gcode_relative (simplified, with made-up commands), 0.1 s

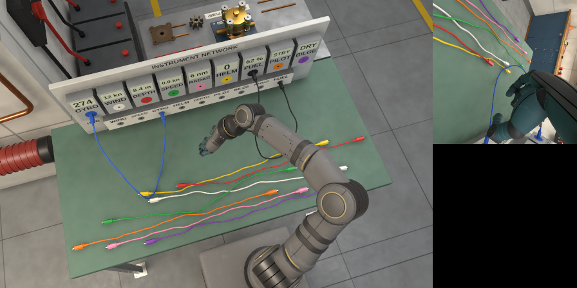R 482 66 164, 60 21 -77, -59 76 -26, 21, tips 13 16 90, 13 63 91, 5 36 62. Base. Camera 70 149 1181, 35 -10 -93, -29 -96 -1

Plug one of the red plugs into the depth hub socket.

G91 G1 X-12.5 Y15.9 Z-11.7 A0.8 B0.4 C3.6 S21.3
